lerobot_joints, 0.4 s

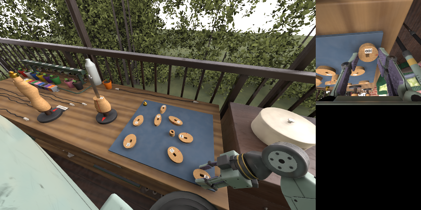R joints 97 74 -72 143 122 -99 -47, 437 -30 33, -17 48 -86, -98 -18 9, 47. Torso joints 568. Base. Camera 228 44 506, 64 40 -66, 53 -85 0
{"j1.pos": 97.0, "j2.pos": 73.9, "j3.pos": -71.8, "j4.pos": 142.5, "j5.pos": 122.2, "j6.pos": -98.7, "j7.pos": -47.3, "grip.pos": 39, "t1.pos": 568.1, "forward.pos": 0.0, "left.pos": 0.0, "turn_left.pos": 0.0}

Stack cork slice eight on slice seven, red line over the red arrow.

{"j1.pos": 97.0, "j2.pos": 73.9, "j3.pos": -71.8, "j4.pos": 142.5, "j5.pos": 122.2, "j6.pos": -98.7, "j7.pos": -47.3, "grip.pos": 34, "t1.pos": 568.1, "forward.pos": 0.1, "left.pos": 0.1, "turn_left.pos": 0.0}
